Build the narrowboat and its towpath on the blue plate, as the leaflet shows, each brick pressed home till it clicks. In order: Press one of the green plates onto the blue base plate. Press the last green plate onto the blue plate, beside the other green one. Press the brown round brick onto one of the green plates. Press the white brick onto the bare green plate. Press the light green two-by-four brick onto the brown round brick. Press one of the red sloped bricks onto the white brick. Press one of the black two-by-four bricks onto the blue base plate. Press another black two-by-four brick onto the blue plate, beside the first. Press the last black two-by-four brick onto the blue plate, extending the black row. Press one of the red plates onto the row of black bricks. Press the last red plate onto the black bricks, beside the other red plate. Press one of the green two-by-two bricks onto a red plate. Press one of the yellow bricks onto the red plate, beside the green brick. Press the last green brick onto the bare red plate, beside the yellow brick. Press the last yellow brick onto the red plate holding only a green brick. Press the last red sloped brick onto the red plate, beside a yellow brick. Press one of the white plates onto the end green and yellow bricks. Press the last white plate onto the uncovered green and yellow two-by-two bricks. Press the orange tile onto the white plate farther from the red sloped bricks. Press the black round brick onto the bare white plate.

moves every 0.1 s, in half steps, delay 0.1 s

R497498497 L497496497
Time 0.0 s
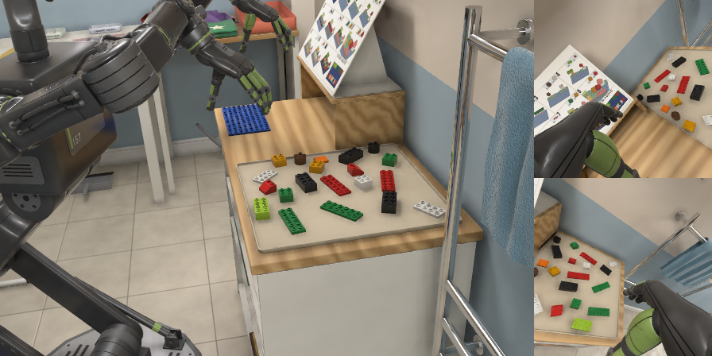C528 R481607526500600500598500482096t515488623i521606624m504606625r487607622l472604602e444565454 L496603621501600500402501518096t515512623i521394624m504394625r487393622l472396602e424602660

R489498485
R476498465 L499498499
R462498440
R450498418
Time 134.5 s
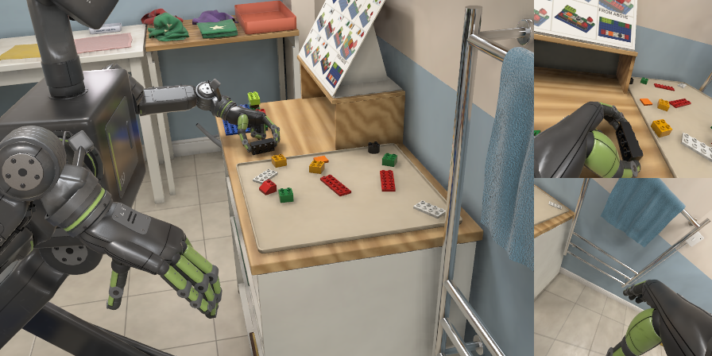C528 R463613384500600500600500500096t515488623i521606624m504606625r487607622l472604602e386614366 L490667611525566429404509475058t517489624i524416625m506417625r490457556l478458551e384634616

Lt497477497i499511499
Lt498489499i500505500m500505499
Lt500501500i500499500m500499500
Lt500502500i500497500m500498500
Lt500504500i500496500m500496500
Lt499511500i500489500m500489500r500502502l500501502
Lt499512500m500489500r500501504l500501503
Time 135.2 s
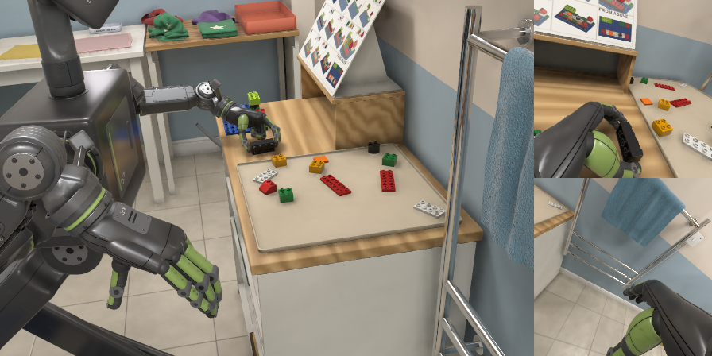C528 R463613385500600500600500500096t515488623i521606624m504606625r487607622l472604602e386614366 L490667611525566430404509475064t517492624i524413625m506414625r490457556l478458551e384634616

Lt499507500m500493500r500502507l501502505
Ll501501503
Lr500500503
Lr500500502l500500502
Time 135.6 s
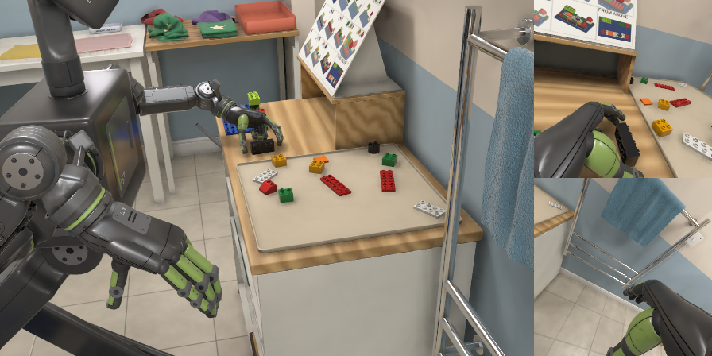C528 R463613385500600500600500500096t515488623i521606624m504606625r487607622l472604602e386614366 L490667611525567430404509475084t516503625i524404625m506404626r490459563l478460556e384634616

L500500500r500500502
L499502499503500500500r500500502
L500498497520500507500r500500502l500500501
L500492494546500515500r500501501
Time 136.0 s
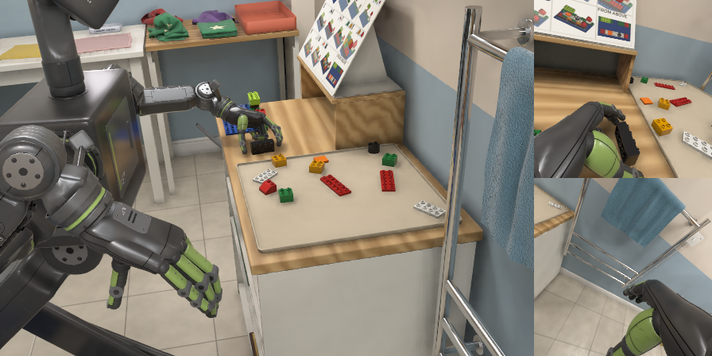C528 R463613385500600500600500500096t515488623i521606624m504606625r487607622l472604602e386614366 L489667611525568431404510475084t515503625i524404625m506404626r490459565l478460558e383634616

L502488490563500519500r500501501l501500501e496422525
L505490487566500519500e507430523
L505492487566500519500e522446521
L505494487567500520500l500501501e532466520
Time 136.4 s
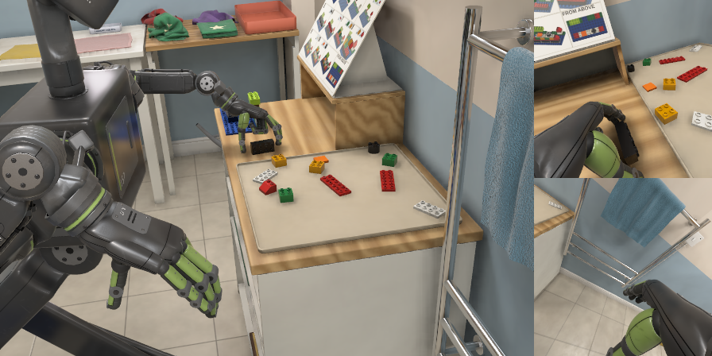C528 R463613384500600500600500500096t515488623i521606624m504606625r487607622l472604602e386614366 L489666610514594468403507478084t515503625i524404625m506404626r490460566l479460559e383619620

L505496490568498519500
L505496493568498519500
L505498493568498519500
L505498493570498520500
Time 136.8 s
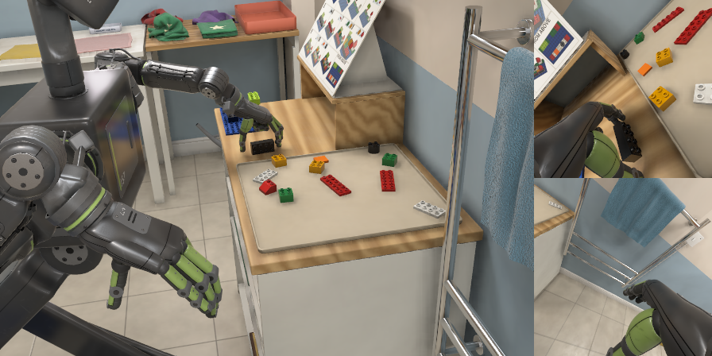C528 R463613385500600500600500500096t515488623i521606624m504606625r487607622l472604602e386614366 L489666610500599517402504479084t515503625i524404625m506404626r490460566l479461560e393612625

L503500492570498520500
L502500493570500520500
L502500493552500515500
hold
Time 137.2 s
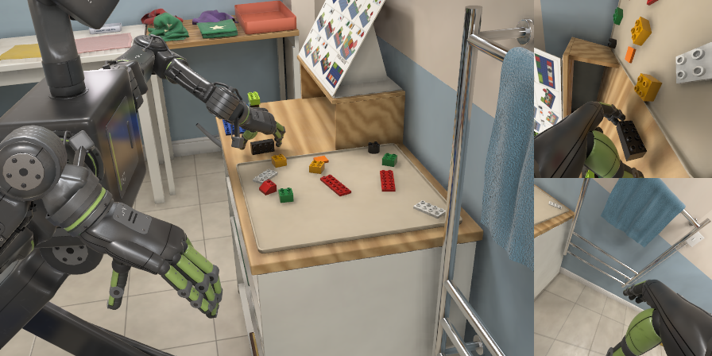C528 R463613384500600500600500500096t515488623i521606624m504606625r487607622l472604602e386614366 L489665609488578561402501480084t515503625i524404625m506404626r490460566l479461560e418605629

L499502501506498503500
hold
L501500501501500501500i499501500m500501500
L506502500503498503500t500496500i499505500m500504500
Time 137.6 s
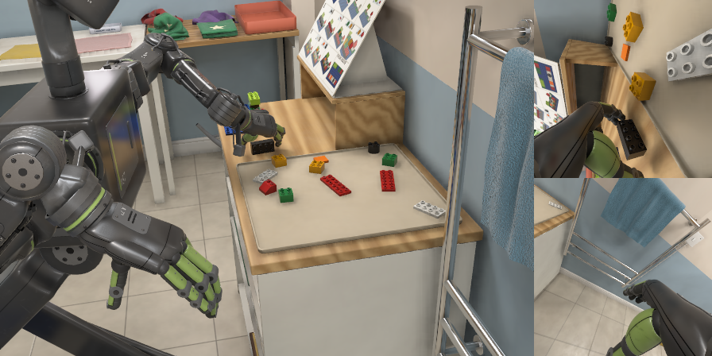C528 R463613385500600500600500500096t515488623i521606624m504606625r487607622l472604602e386614366 L489665609486575565402501479084t515503625i524404625m506404626r490460566l479461560e425604628

L511508498506496503500
L511510498507496502500t499496500i500505500m500505500
L507508499t499496500i500505500m500505500
Lt500496500i500505500m500505500
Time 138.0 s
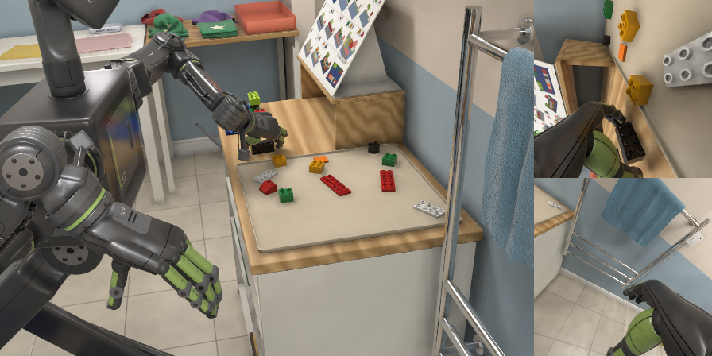C528 R463613384500600500600500500096t515488623i521606624m504606625r487607622l472604602e386614366 L491667609484572568403500476074t515498625i523410625m506409626r490460566l479461560e430603627

L500502500t500496500i500505500m500505500
Lt500496500i500505500m500505500
Lt500496500i500505500m500505500
Lt500496500i500505500m500505500
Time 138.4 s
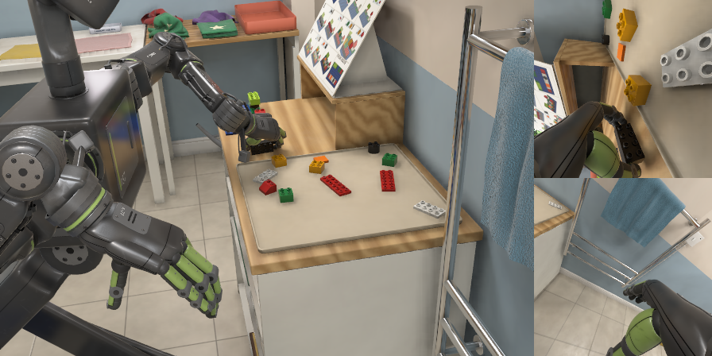C528 R463613384500600500600500500096t515488623i521606624m504606625r487607622l472604602e386614366 L491667609484572568403500476063t515494625i523416625m506415626r490460566l479461560e431604627

Lt500501500i501500500m500505500
Lt500496500i500502500m500502499
Lt501487500i500505500m500504499r500499498l500499498
Lt501479498i499509499m500507498r500500497l501500497
Lt501479498i499510499m500509498r500500497l501499497
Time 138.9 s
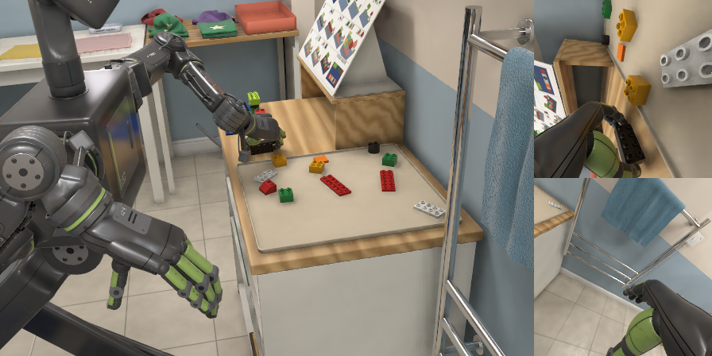C528 R463613384500600500600500500096t515488623i521606624m504606625r487607622l472604602e386614366 L491667609484572568403500476060t515493625i524418625m506418625r490460566l478461559e431604627

Lt501479498i499512499m500511498r500500497l501499497
L503500500r500500497
Lr500500497l500500498
Li499511499r500500497l500500498
L501500499
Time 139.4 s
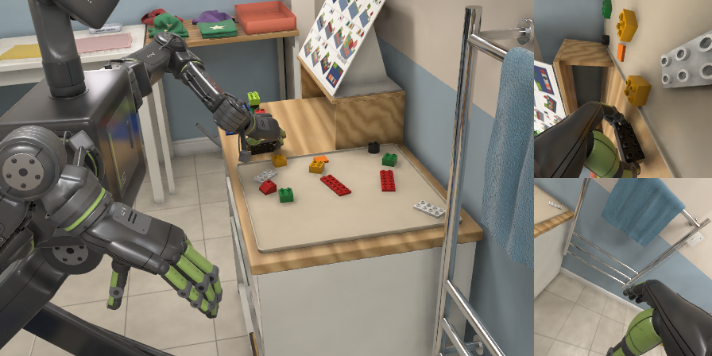C528 R463613384500600500600500500096t515488623i521606624m504606625r487607622l472604602e386614366 L491667609484572568403500476058t515492625i524418625m506418625r490460560l479460554e431604627

Lr500499497l500499498
L503498500497500500500
L501490501486500496500
L501480504472498493500r500499499l500499499
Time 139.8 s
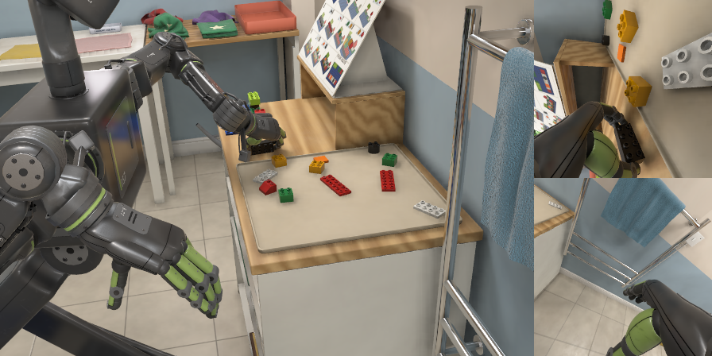C528 R463613384500600500600500500096t515488623i521606624m504606625r487607622l472604602e386614366 L491667608484573566403500476058t515492625i524418625m506418625r490459557l478459552e431604627

L498478507457498491500
L498482510447500486500
L495488513443500485500r499499499
L495494515444500486500
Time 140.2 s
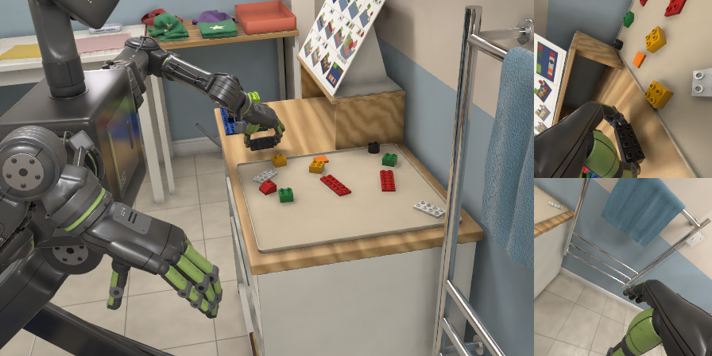C528 R463613384500600500600500500096t515488623i521606624m504606625r487607622l472604602e386614366 L490664609490592539403500476058t515492625i524418625m506418625r490458556l478458551e413605629

L495498515444498486500e407528484
L496500517443498485500e425530479
L498504515443498485500e436528480
L496508514443500485500
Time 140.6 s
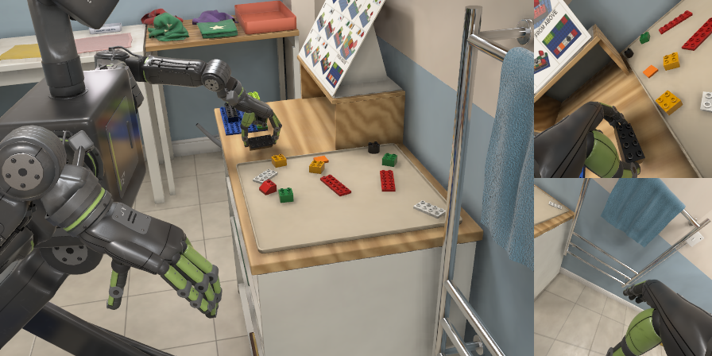C528 R463613385500600500600500500096t515488623i521606624m504606625r487607622l472604602e386614366 L489663611500600498403500476058t515492625i524418625m506418625r490458556l478458551e393611625

L497512511443500485500
L498514510447498486500
L500516508455498489500e485530489
L500516506465498491500e492530491
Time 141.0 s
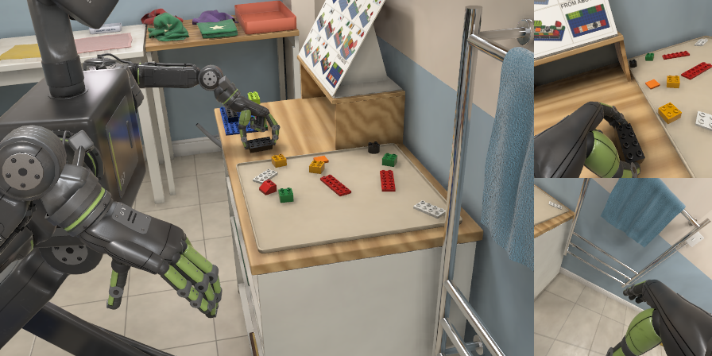C528 R463613385500600500600500500096t515488623i521606624m504606625r487607622l472604602e386614366 L489666612511591460403500475058t515492625i524418625m506418625r490458556l478458551e385615622

L501510501482500495500
L500504500494500500500
hold
L501500499
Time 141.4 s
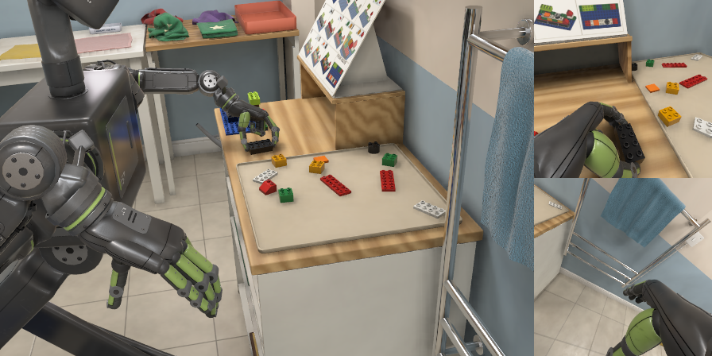C528 R463613385500600500600500500096t515488623i521606624m504606625r487607622l472604602e386614366 L489668612514585449403500475058t515492625i524418625m506418625r490458556l478458551e385619621

Lt500485499i500508499m500507499
Lt500496500i500502500m500502500
Lt500501500i500499500m500499500
Lt500503500i500496500m500496500
Lt500504500i500493500m500493500r500500501
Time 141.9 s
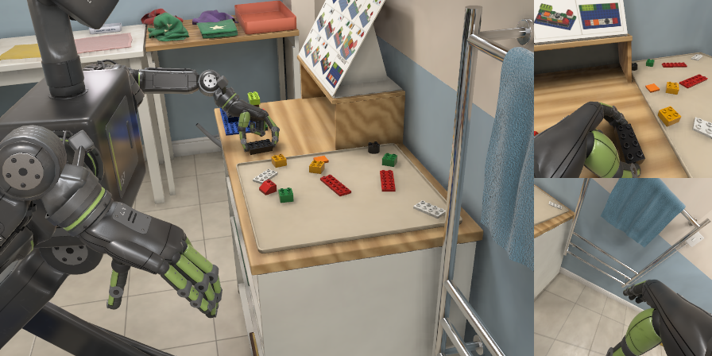C528 R463613385500600500600500500096t515488623i521606624m504606625r487607622l472604602e386614366 L489668612513585449403500475061t515494625i524418625m507418625r490458556l478458551e385619621

Lt500509500i500489500m500488500r500502503l500500503
Lt500505500i500493500m500488500r500502506l501502505
Lm499490500r500501504l501503506
Lt500499500r500500502
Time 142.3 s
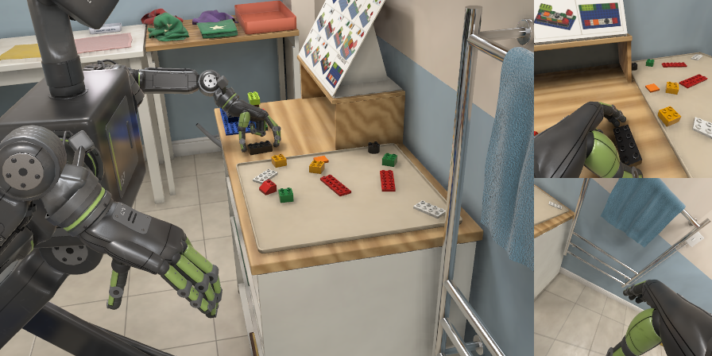C528 R463613385500600500600500500096t515488623i521606624m504606625r487607622l472604602e386614366 L489668612513585449403500475079t515501625i524407626m507407625r490459559l478459554e385619621

Lt500499500r500500502l500500502
L501498499503500500500m499499500l500500502
L502486496517500504500m499500500r500500502
L503476494532500509500m500503500r500500502
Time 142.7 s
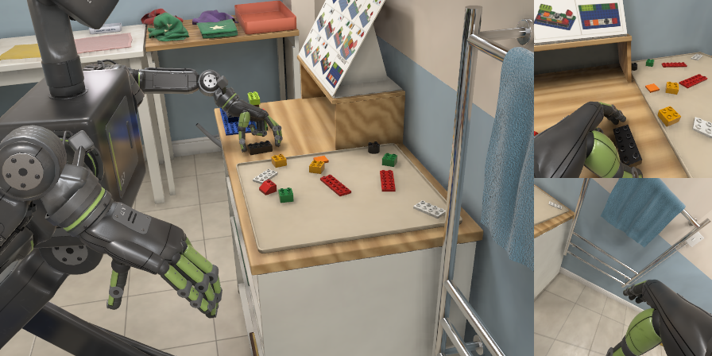C528 R463613385500600500600500500096t515488623i521606624m504606625r487607622l472604602e386614366 L489667612513585450403500475081t515500625i524407625m506402625r490460563l478460558e385619621

L503474489545502513500m501504500r500500502e512466510
L504478486553502517500m501504500r500500502e522474512
L505478487554500515500e531482513
L506480489548500511500
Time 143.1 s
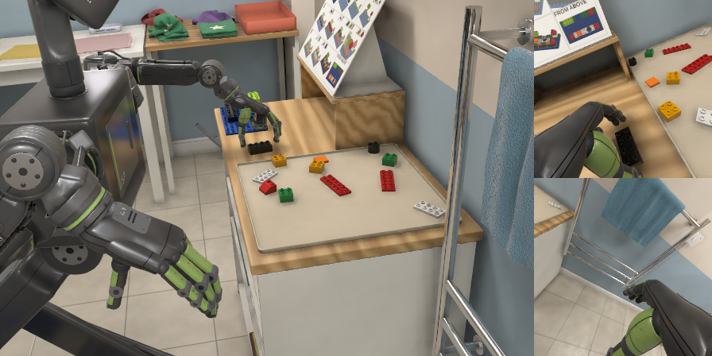C528 R463613385500600500600500500096t515488623i521606624m504606625r487607622l472604602e386614366 L489663611505597478403499476079t515500625i524407625m506406625r490460565l478461559e387612623

L506486495528500507500
hold
hold
L500500500500506500500i500501500m500501500
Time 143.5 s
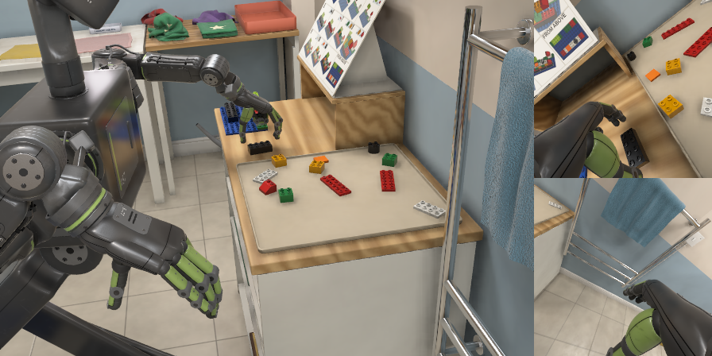C528 R463613384500600500600500500096t515488623i521606624m504606625r487607622l472604602e386614366 L489660611500600500403500475078t515500625i524407625m507407625r490460566l478461559e392610625

L500500500500534500500t500489500i500512500m500512500
L501502501500562500500m500512500
L503502503499576499500t500490500i500511500m500512500e497500500
L503500503499580499500t500492500m500505500
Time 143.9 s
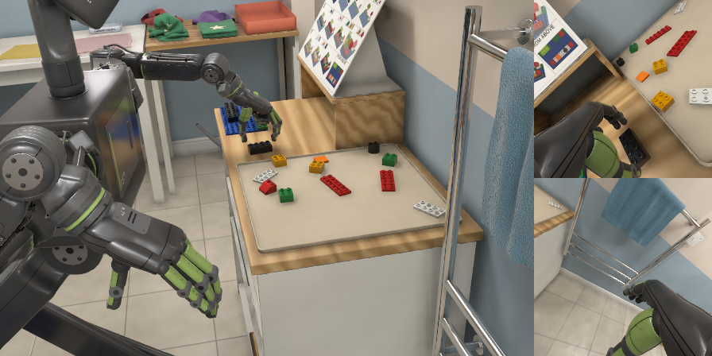C528 R463613384500600500600500500096t515488623i521606624m504606625r487607622l472604602e386614366 L489661611499600500400499498060t515492625i524417626m506416625r490460566l478461559e391609625

L501498501499582499500t500497500i500504500m500504500
L501500501499584499500t500498500e538504509
L501500499499584499500t500499500i500502500
L503500500499584499500t501489498i499506499m500505499r500500498l501500499
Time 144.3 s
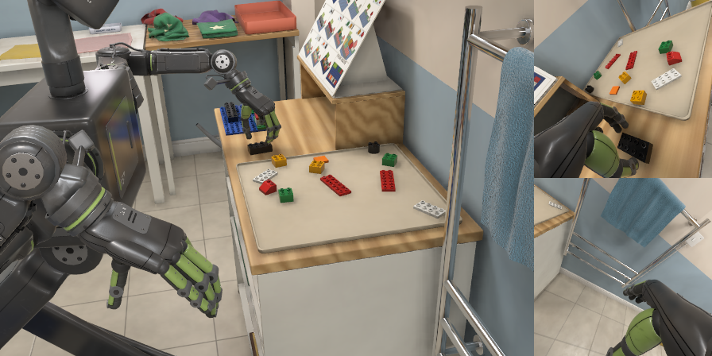C528 R463613385500600500600500500096t515488623i521606624m504606625r487607622l472604602e386614366 L489661611499600500417499555048t515486625i524423626m506422625r490460566l478461559e396610626

L500502500500584500500t500498500i500499500m499500500r501500500l501500500
L501500501500582500500i500498500m500499500r500500501
L501500501500556500500r500500501l500500501
L500500500500524500500
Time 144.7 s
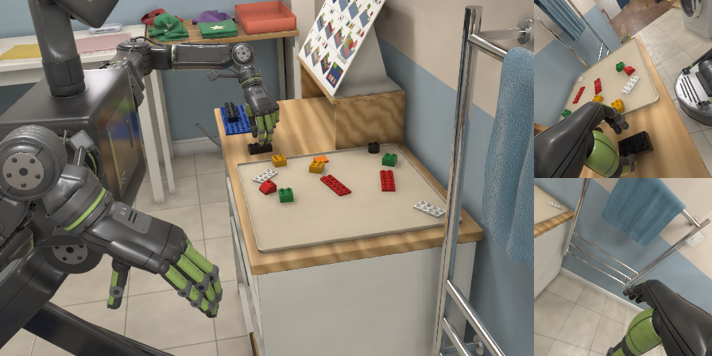C528 R463613385500600500600500500096t515488623i521606624m504606625r487607622l472604602e386614366 L489661611500600500464500593043t515482624i524424625m506424625r490460566l479461559e410606629

hold
L501498499
L503500500t500495500i500504500m500503500
L501512501t500494500i500505500m500504500
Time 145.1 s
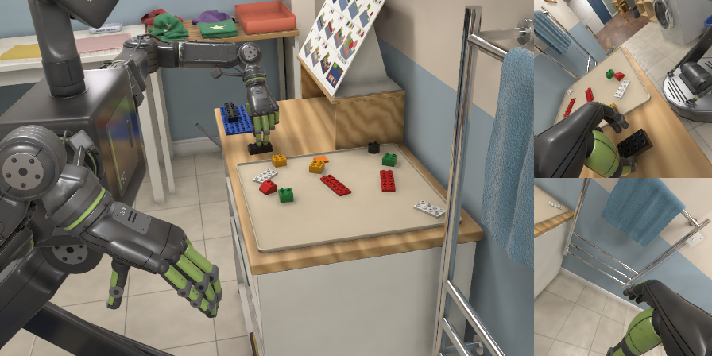C528 R463613385500600500600500500096t515488623i521606624m504606625r487607622l472604602e386614366 L488661611500600500474500597045t515483625i524423625m506423625r490460566l479461560e413605629

L499526501t500494500i500505500m500504500
L499524501500502500500t500495500i500505500m500504500
L500516500t500495500i500505500m500504500
L501508499t500495500i500505500m500504501
